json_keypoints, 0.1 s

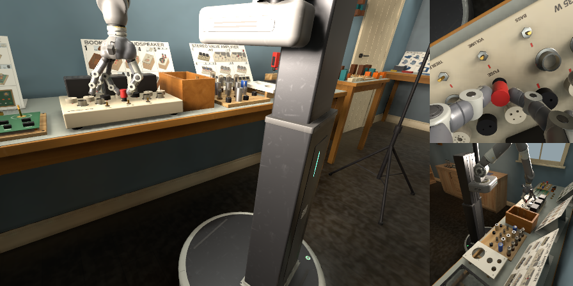R 492 202 923, 3 2 -100, 72 70 3, 18, tips 0 -23 175, 30 95 176, 0 18 178, -30 100 174. Base. Camera -289 625 1086, 57 -71 -41, -77 -64 4
{"arm": {"points": [489.3, 199.4, 1042.9, 478.9, 188.6, 922.4, 506.0, 214.8, 923.6], "thumb": [0.0, -23.3, 175.1], "index": [30.3, 95.0, 176.0], "middle": [0.0, 17.7, 177.9], "ring": [-30.3, 100.2, 174.4]}, "base": [0.0, 0.0, 0.000]}

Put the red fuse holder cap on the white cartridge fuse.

{"arm": {"points": [489.3, 198.8, 1041.7, 484.1, 193.2, 921.4, 501.0, 208.8, 922.1], "thumb": [0.0, -6.1, 168.0], "index": [30.3, 94.7, 176.1], "middle": [0.0, -11.4, 163.9], "ring": [-30.3, 99.9, 174.5]}}
